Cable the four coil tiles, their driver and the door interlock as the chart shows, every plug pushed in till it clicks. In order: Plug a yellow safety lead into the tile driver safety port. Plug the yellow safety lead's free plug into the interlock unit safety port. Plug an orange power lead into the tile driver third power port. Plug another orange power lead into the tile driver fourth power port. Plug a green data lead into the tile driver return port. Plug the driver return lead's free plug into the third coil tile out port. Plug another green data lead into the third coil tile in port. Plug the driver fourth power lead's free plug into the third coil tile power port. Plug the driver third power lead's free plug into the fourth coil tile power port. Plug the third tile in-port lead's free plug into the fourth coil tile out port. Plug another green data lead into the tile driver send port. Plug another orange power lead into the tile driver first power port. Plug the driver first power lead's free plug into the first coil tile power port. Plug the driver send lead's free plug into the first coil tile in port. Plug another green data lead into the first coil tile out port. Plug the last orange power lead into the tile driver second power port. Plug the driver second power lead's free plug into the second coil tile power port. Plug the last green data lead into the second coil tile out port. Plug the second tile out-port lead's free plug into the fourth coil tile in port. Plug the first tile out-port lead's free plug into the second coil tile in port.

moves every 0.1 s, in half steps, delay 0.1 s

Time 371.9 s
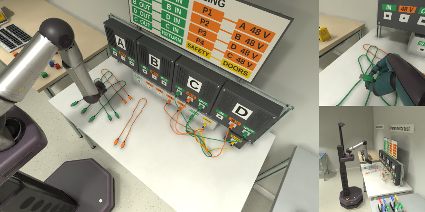C555 R408721429450582529552501585005t516533624i516561625m507545563r490543556l478542551e420593383

R551496504501552498500
R551496504501552498500t501507498
R550496505501552498500t501508497i501491497
R550496505500552500500t501510497i502490497
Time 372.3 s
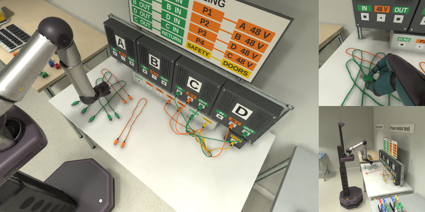C555 R417720431461582542574500567005t516533624i516560625m507545563r490543556l478542551e418592384

R548496505500554500500t501512496i502488496
R548494505500554500500t501514496i502486495
R548494505501554498500t501516495i502484494
R548494505501552498500t502518494i503482493
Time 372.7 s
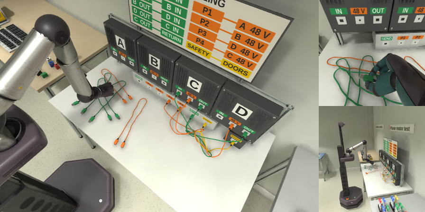C555 R425720432475582552590501543004t516534624i516560625m507545563r490543556l478542551e414592387

R550496505500552500500
R550496507500552500500
R550496507500554500500
R548494507498554499500e447500535
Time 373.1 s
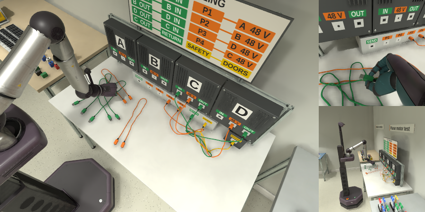C555 R434719434490582557599500516004t516534624i516560625m507545563r490543556l478542551e409592390

R548494507498554499500
R547494509500552500500
R549496509500552500500
R549496509500554500500t501514495i503485494
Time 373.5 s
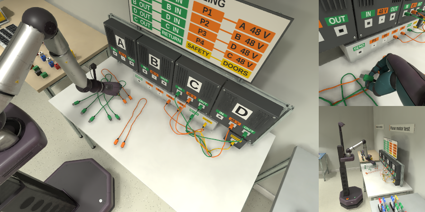C555 R442719435507582557599501487004t516534624i516560625m507545563r490543556l478542551e401592395

R549494509498554499500t501516494i503483493
R549496511500554500500t501517494i503482493
R549498511500552500500
R551506518500548500500t501516495i502485495
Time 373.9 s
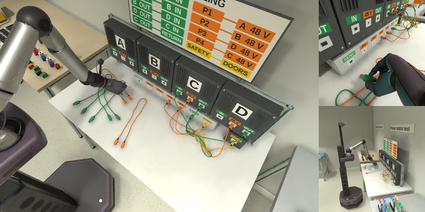C555 R451718437523582553591500460004t516533624i516560625m507545563r490543556l478542551e395594399

R552512522500542500500t501514495i502487495
R552524531500534500500t500507498i501492498
R550534537500526500500i501493498
R543538539
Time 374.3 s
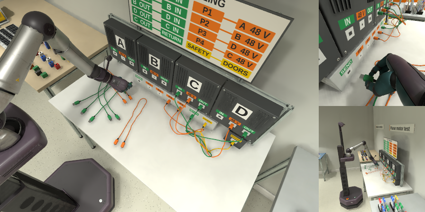C555 R460721442533582547581500442005t516533624i515561625m507545563r490543556l478542551e397601401

R538536535t500507498
R525526523
hold
R505504504
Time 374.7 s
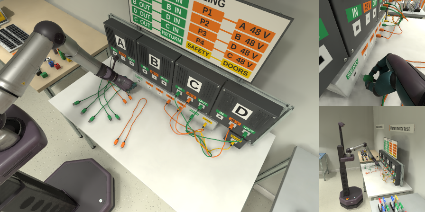C555 R464726447535582546579500439005t516533624i515561625m507545563r490543556l478542551e401608402

hold
hold
hold
hold
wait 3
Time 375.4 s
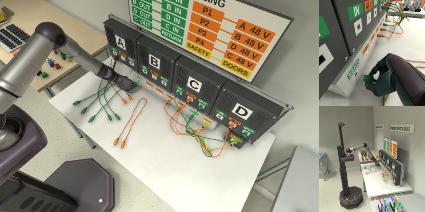C555 R465726447535582546580500439005t516533624i515561625m507545563r490543556l478542551e401609402

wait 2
R507498504500504494500
R511496511499508489500
R513498514497508489500
R511498511
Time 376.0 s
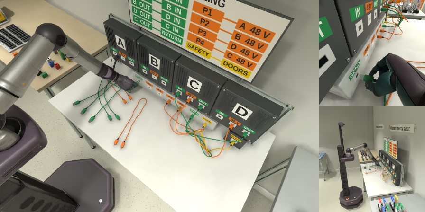C555 R466726449539581544578497437005t516533624i515561625m507545563r490543556l478542551e400611403

R510498509
R510498509
hold
hold
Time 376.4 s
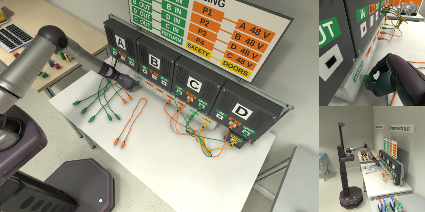C555 R467726450541581543577495436005t516533624i515561625m507545563r490543556l478542551e401613403

Rt501507498i501491497
Rt502509497i502489496
Rt502511496i502487495
Rt502514496i502486495
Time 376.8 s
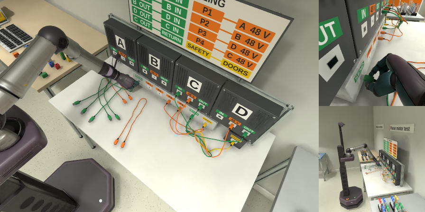C555 R468726451541581543577495436004t516533624i516560625m507545563r490543556l478542551e401613403

Rt502516495i503484494
Rt503521493i504480492
R504498501t503527489i505474488
R505498504t504527488i505473487
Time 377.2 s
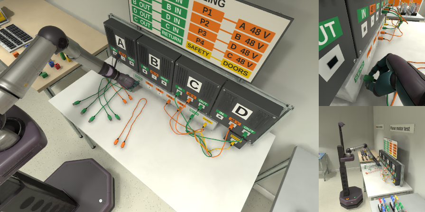C555 R468726450541581543577495436003t516534624i517560625m507545563r490543556l478542551e401613403

R507498506t504527488i504472486
R506498508
R507498512
R506498514
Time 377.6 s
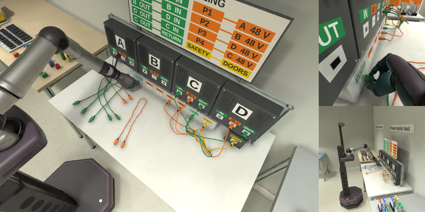C555 R468726452541581543577495436003t515534623i516560625m507545563r490543556l478542551e401614403

R508498517
R509498519
R509498519
R507498519
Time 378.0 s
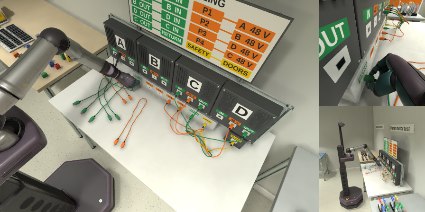C555 R469726453541581542577495436003t515535623i516560625m507545563r490543556l478542551e402615403

hold
hold
hold
hold
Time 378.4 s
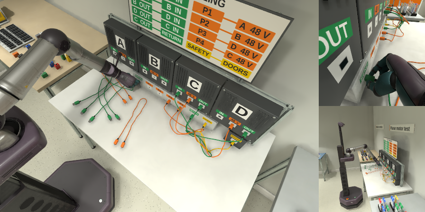C555 R469726453541581542576495436002t514536623i515561625m507545563r490543556l478542551e402616403

R503498505t505519493i504478491
R501498496t502507498i501492498
R499498496t500499500i500501500
R499496496t500497500i500503500
R494490492t500495500i500505500
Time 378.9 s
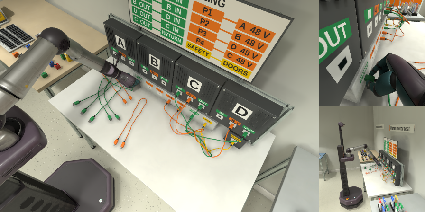C555 R469726453541581543577495436006t514533623i515563625m507545563r490543556l478542551e402615403

R488480484t501484501i500514500m500501503r500498504l500499504
R473468470i500512500m499499506r500499504l500499503
R458460455t501490501i500507500m499500506r500498507l501498506
R448458446502502501500m499500506l500500503e466434497
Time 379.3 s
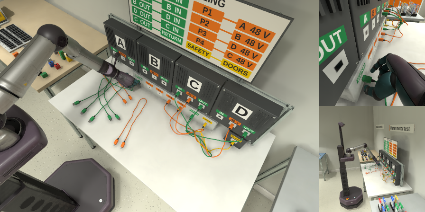C555 R466722450541580543577495437026t515519624i515576625m506544568r490541560l478540554e400609403

R445462442502504501500m500500505r500500503l500500503e464438496
R450470447500510500500m500499504r500500502l500500502
R457478453499516502500m500499503r500500502
R466488464499526502500
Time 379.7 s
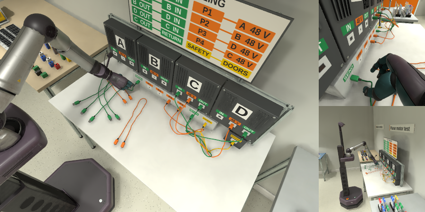C555 R458717442542580542574496433026t515518625i515575625m506544573r490541564l478540558e395600402

R473496470501536502500r500500502l500500501
R479502478501544502500
R482506483501548502500
R487508486499548502500l501499501
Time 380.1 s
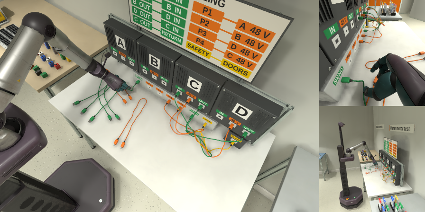C555 R454717437550580533559497419026t515518625i515575625m506543574r490541566l478540559e395601402

R489508489499546502500
R490508491501542502500
R490506491501538502500
R492506492501534502500
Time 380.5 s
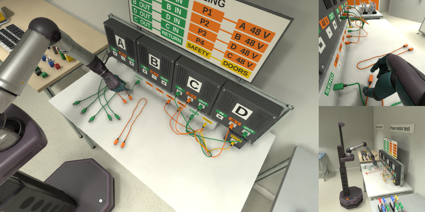C555 R453718436555581520538498407026t515518625i515575625m506543574r490541566l479539560e398606403

R494506492501534502500
R494506492501534502500
R492506492501538502500
R492508490502542501500
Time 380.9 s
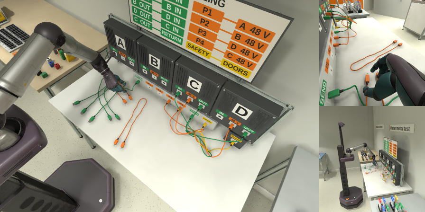C555 R452719434557582510520498402026t515518625i515575625m506543574r490541566l479539560e400611403

R492508490502546501500
R493512488502550501500
R495514488501550502500
R501518488501544502500
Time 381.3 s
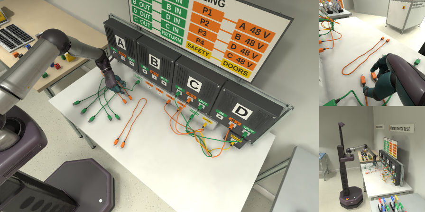C555 R450721432558582496493499400026t515518625i515575625m506543574r490541566l479539560e403619403

R507524489502534501500
R511526491502522501500
R513524491502512501500
R510516492
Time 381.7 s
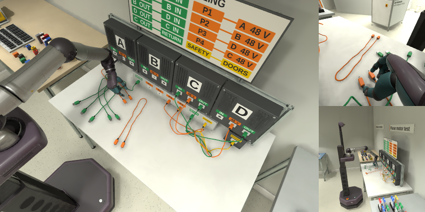C555 R452725431556582487478500402026t515518625i515575625m506543574r490541566l479539560e405627403

hold
hold
hold
hold
R514520495500504500500
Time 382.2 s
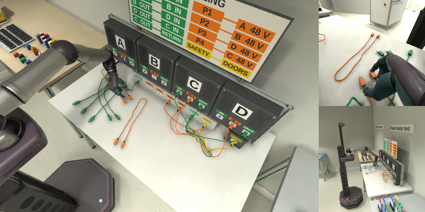C555 R452726431555582487477500403026t515518625i515575625m506543574r490541566l479539560e406628402

R527540493500508500500
R534554489498508499500
R534552489501506498500
R524536490
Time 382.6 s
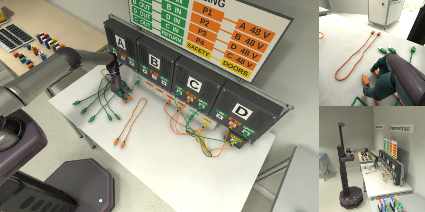C555 R457733430555582485474500404026t515518625i515575625m506543574r490541566l479539560e407639401

R514518494501502498500
hold
hold
hold
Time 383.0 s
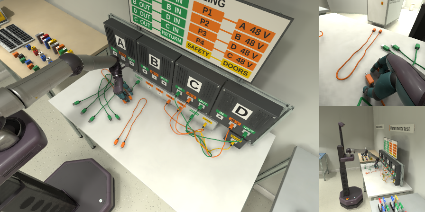C555 R458736429556582484473500404026t516518625i515575625m506543574r490541566l479539560e407643401

hold
Rt499505500i499496500
hold
Rt499505500i500496500
Rt499505500i500495500
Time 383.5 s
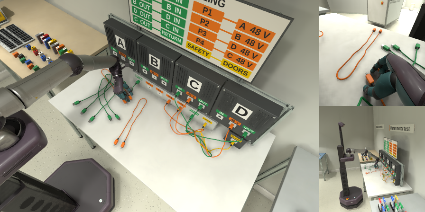C555 R459736429556582484473500404021t516522625i515572625m506543574r490541566l479539560e407643401

Rt499505500
Rt499505500i500495500
Rt499505500i500495500
Rt499506499i500495500
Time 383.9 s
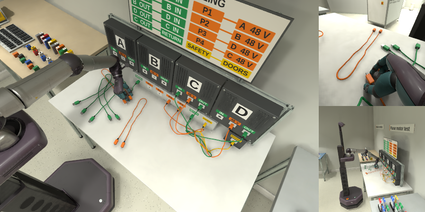C555 R459736429556582484473500404014t516527625i515567625m506543574r490541566l479539560e407643401

Rt499506499i500495500
Ri500495500
Rt499499500i500494500
Rt500502499i501495498
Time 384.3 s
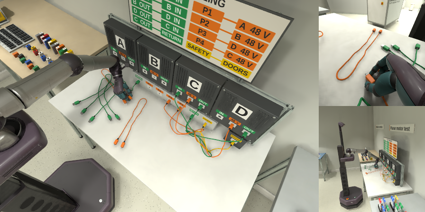C555 R459735429556582484473500404008t516530624i515564626m506543574r490541566l479539560e407643401

Rt501511497i502489496m500500497r500500497l500500498
Rt502519494i503484494
Rt501517495i502488496m500500497l501500497
Rt499508498i500494499m500500497r500500497l501501497
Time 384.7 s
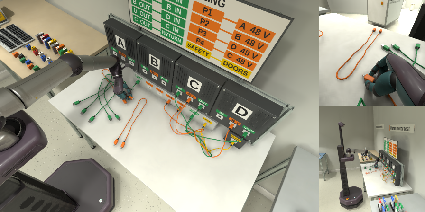C555 R459736429555582484473500404003t516534623i517559624m506544571r490541564l479539558e407643401

Rt500505499i500496499m500500497
Ri500495498m500500497r500500497l500500498
Rm500500497r500500497l500500498
Rt501507498i501493498m500500497l500500498
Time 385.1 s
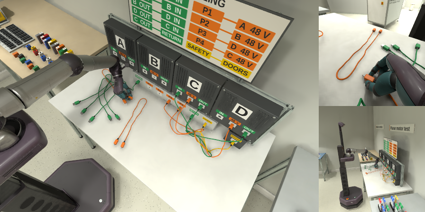C555 R459736429556582484473500404004t516533624i516560625m506544568r491541560l479539554e407643401

Rm500500497r499500497l500501498
hold
R499496498m500500497r500501498l500501498
R499482498
R501464498500498500500e498460506
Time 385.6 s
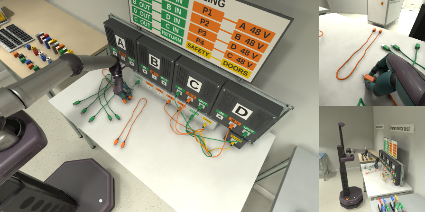C555 R458736429555582484473500404003t516534624i516560625m506544564r490541557l479541552e407642401

R503448497500494500500m500501499r499501499l500501499
R504440495500488500500
R508442492500480500500
R511450491501472498500
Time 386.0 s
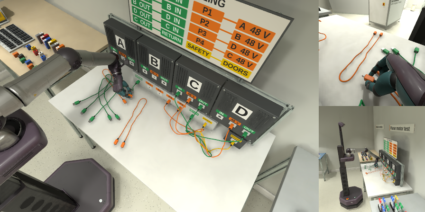C555 R459728429556582487477500403004t516534624i516560625m506545563r490542556l478542551e407630402

R515464490501462498500
R517476490501456496500
R518484488501452496500
R520488487501450496500
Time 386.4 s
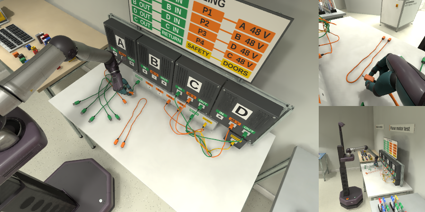C555 R461723429559581499497500400004t516534624i516560625m506545563r490542556l478542551e406618401

R520490487499450496500t501508498i501492498r500501499
R520490489499452496500t501507498i501494498e482452499
R518492488501454496500e482456499
R517492490501458498500t500507498i501493498e482462499
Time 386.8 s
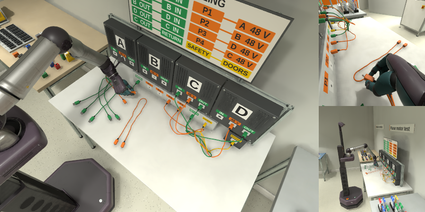C555 R465721428559579515524500403003t517534624i516560625m506545563r490543556l478542551e404610401

R515494490501460498500e486468498
R517494490501462498500
R517492490503460497500
R517492490503458497500
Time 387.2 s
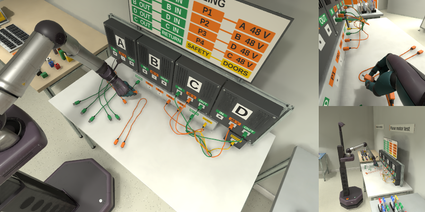C555 R467720427556578528545500410003t517534624i516560625m506545563r490543556l478542551e402604400

R520492489503454497500
R522492489503452497500
R522492489502452499500
R522492489502452499500
